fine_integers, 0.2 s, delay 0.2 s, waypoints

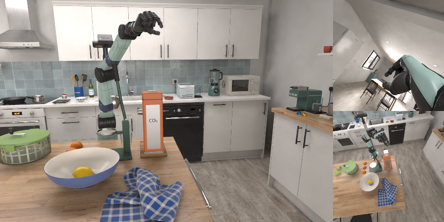R 635 326 1529, 73 44 -52, 46 25 85, 6, tips 14 31 125, 18 61 127, 6 43 70, -10 41 62, -22 41 56. Camera 1600 231 1396, -97 12 -22, 13 99 -1
63472,32615,152918,11955,20730,11782,589,1381,3110,12491,1804,6062,12734,598,4338,6984,-1002,4075,6186,-2187,4051,5561

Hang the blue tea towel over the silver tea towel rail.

64418,24431,149918,11335,23547,11579,5240,1430,81,12432,1538,9289,12619,598,4349,7346,-997,3993,6649,-2181,4052,5752
